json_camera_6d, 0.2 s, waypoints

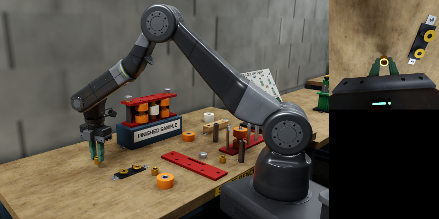R -242 172 1107, 1 96 27, 86 13 -49, 24. Base. Camera 504, -1 -96 -26
{"arm": {"position": [-0.242, 0.172, 1.107], "rotation": [0.505, -0.234, 0.831, 0.863, 0.129, -0.488], "gripper": 0.024}, "base": [0.000, 0.000, 0.000]}

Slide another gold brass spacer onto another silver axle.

{"arm": {"position": [-0.200, 0.153, 1.117], "rotation": [0.505, -0.234, 0.831, 0.863, 0.127, -0.488], "gripper": 0.000}, "base": [0.000, 0.000, 0.000]}
